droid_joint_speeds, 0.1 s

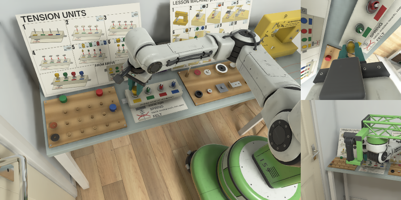R joints 113 77 -92 122 78 -95 148, 563 -396 65, 0 0 -100, -65 76 0, 25. Torso joints 361. Base. Camera 722 42 704, -26 -49 -83, -95 30 12

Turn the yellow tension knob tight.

[0.00, 0.00, 0.00, 0.00, 0.00, 0.00, 0.00, 0.57, 0.000, 0.000, 0.000, 0.00]
